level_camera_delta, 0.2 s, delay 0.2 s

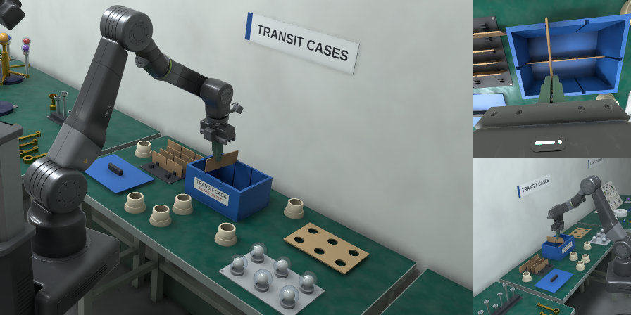R 24 776 1579, 9 99 10, 75 0 -66, 2. Base. Camera 1729, 5 44 90, 99 -11 0

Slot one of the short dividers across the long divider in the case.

R500512499505500497498
